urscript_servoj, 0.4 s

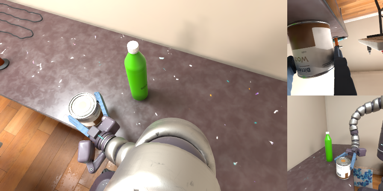R joints 49 34 -21 24 -80 -23 -15, 398 211 86, 18 95 -26, -98 19 1, 116. Torso joints 328. Camera 314 -151 716, 39 21 -90, 39 -92 -5
servoj([0.8511, 0.5856, -0.3727, 0.4175, -1.3989, -0.4050, -0.2543])
rq_move(0)
set_torso([0.328])

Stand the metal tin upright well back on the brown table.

servoj([0.8515, 0.5859, -0.3725, 0.4177, -1.3981, -0.4055, -0.2551])
rq_move(28)
